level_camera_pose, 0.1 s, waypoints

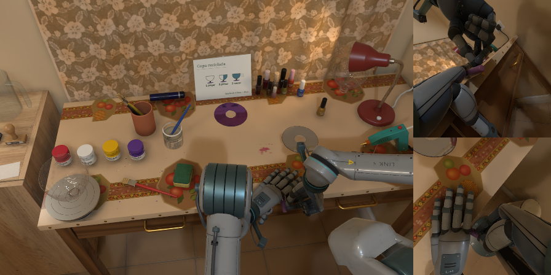R 219 876 493, -64 77 -6, 76 64 13, 0, tips 16 46 117, 23 52 120, 6 49 120, -8 29 65, -17 31 58. L 209 947 545, 43 81 39, -61 58 -54, 93, tips 15 37 105, 28 -143 89, 4 -150 97, -17 -141 93, -38 -121 81. Camera 1654, -1 76 65, 100 2 0
R555719373436577494576564513000t500500500i500500500m500500500r500500500l500500500 L552737386543581539439558446093t500500500i500500500m500500500r500500500l500500500

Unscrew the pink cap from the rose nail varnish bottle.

R554720374435576493575565513000t499497504i501503501m500502503r499502513l499501513 L552742387541583538438556445093t499500500i499501503r500501501
